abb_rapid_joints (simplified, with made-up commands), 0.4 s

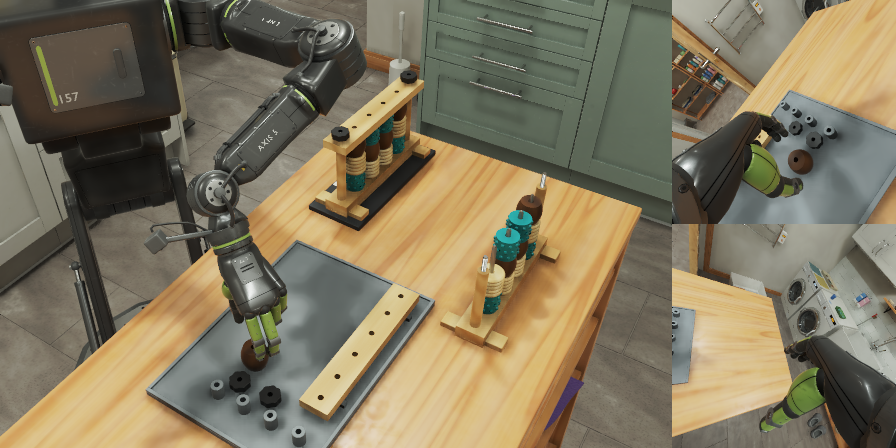R joints 91 33 -55 87 -121 100 -138, 580 -181 341, 0 0 -100, 100 0 0, 96, tips 15 -12 123, 21 106 124, 4 106 125, -13 107 122, -28 104 102. L joints 98 30 -114 96 55 -66 93, 572 137 83, 0 0 -100, -97 -24 0, 66, tips 15 -6 124, 24 -87 125, 7 -88 125, -10 -40 66, -22 -39 60. Torso joints 452. Base. Camera 1302 27 938, -71 24 -66, 34 94 -2
T_ROB_R: MoveAbsJ [91.3,32.7,-55.2,86.8,-120.6,100.2,-137.9], v10, fine, tool0;
T_ROB_R: g_MoveTo 96.0;
T_ROB_R: Set_thumb [14.9,-12.0,123.1];
T_ROB_R: Set_index [21.1,105.6,124.2];
T_ROB_R: Set_middle [3.9,106.3,125.3];
T_ROB_R: Set_ring [-12.5,106.7,121.6];
T_ROB_R: Set_little [-28.2,104.3,102.2];
T_ROB_L: MoveAbsJ [98.1,30.3,-114.3,95.9,55.1,-65.8,92.9], v10, fine, tool0;
T_ROB_L: g_MoveTo 66.3;
T_ROB_L: Set_thumb [14.8,-6.0,124.5];
T_ROB_L: Set_index [23.7,-86.9,125.3];
T_ROB_L: Set_middle [6.7,-87.5,125.3];
T_ROB_L: Set_ring [-9.8,-40.0,65.9];
T_ROB_L: Set_little [-21.6,-39.2,59.6];
Set_torso [452.3];
Set_base [0.0,0.0,0.0];

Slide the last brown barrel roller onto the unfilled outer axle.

T_ROB_L: MoveAbsJ [97.6,30.3,-114.4,95.7,54.7,-65.5,92.9], v10, fine, tool0;
T_ROB_L: g_MoveTo 59.7;
T_ROB_L: Set_thumb [14.8,-11.0,124.5];
T_ROB_L: Set_index [23.7,-81.9,125.3];
T_ROB_L: Set_middle [6.6,-82.5,125.3];
T_ROB_L: Set_ring [-9.9,-40.0,65.7];
T_ROB_L: Set_little [-21.5,-39.3,59.1];
